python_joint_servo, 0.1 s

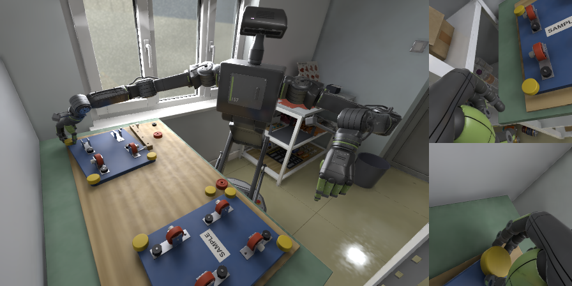R joints 55 60 -48 42 37 -67 70, 479 -721 40, 4 0 -100, 11 -99 1, 33, tips 15 23 124, 24 71 125, 5 70 125, -10 43 56, -22 42 51. L joints 62 74 -53 114 70 -69 29, 475 334 176, 0 0 -100, -99 17 0, 14, tips 15 -26 124, 15 -67 125, 6 -43 74, -9 -40 66, -21 -39 59. Torso joints 341. Base. Camera 972 176 565, -81 -28 -52, -37 93 8
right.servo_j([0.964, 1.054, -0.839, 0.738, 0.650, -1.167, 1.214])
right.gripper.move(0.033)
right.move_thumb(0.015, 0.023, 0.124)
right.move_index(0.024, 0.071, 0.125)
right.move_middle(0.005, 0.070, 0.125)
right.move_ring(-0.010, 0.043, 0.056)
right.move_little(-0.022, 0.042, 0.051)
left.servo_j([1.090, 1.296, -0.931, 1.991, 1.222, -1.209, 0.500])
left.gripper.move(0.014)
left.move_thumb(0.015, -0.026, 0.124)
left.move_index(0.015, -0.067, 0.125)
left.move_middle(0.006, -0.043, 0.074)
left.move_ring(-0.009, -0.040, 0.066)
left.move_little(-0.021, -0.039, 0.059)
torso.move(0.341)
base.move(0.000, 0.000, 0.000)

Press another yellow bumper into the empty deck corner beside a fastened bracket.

right.servo_j([0.957, 1.063, -0.843, 0.773, 0.638, -1.195, 1.235])
right.gripper.move(0.018)
right.move_thumb(0.020, 0.065, 0.105)
right.move_index(0.022, 0.048, 0.118)
right.move_middle(0.005, 0.049, 0.116)
right.move_little(-0.021, 0.041, 0.051)
left.servo_j([1.088, 1.300, -0.930, 1.988, 1.227, -1.205, 0.495])
left.move_thumb(0.014, -0.026, 0.124)
left.move_index(0.014, -0.068, 0.125)
left.move_little(-0.021, -0.039, 0.060)
